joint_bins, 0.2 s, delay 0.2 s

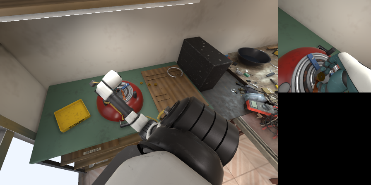R joints 12 10 105 -12 -87 37, 474 -343 148, 0 1 -100, 78 -63 -1, 28, tips 15 25 124, 24 68 126, 6 68 125, -10 39 63, -22 39 56. Torso joints 455. Base. Head -51 51. Camera 38 -63 732, 40 -49 -78, -78 -63 0

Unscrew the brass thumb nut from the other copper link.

150 121 92 105 96 196 75 128 128 128 128 128 128 128 128 128 128 129 128 128 128 128 128 128 128 128 128 128
